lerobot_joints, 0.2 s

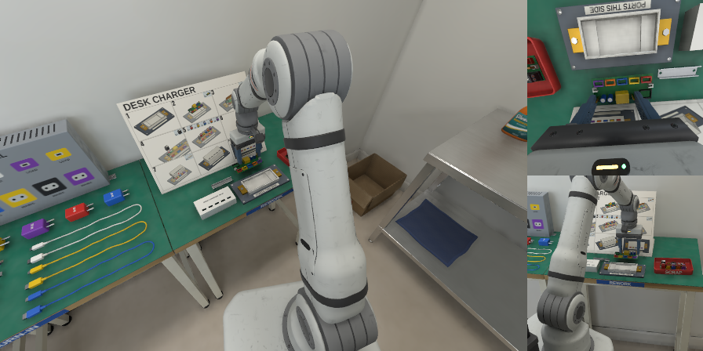R joints -10 28 100 0 52 -14, 592 97 846, 1 0 -100, -40 91 0, 68. Torso joints 360. Camera 2 138 1390, 66 -11 -74, -16 -99 0
{"j1.pos": -10.3, "j2.pos": 28.1, "j3.pos": 99.5, "j4.pos": 0.0, "j5.pos": 51.7, "j6.pos": -13.6, "grip.pos": 62, "t1.pos": 359.8}

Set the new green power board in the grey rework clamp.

{"j1.pos": -9.6, "j2.pos": 22.9, "j3.pos": 103.8, "j4.pos": 0.1, "j5.pos": 52.6, "j6.pos": -14.0, "grip.pos": 53, "t1.pos": 359.8}
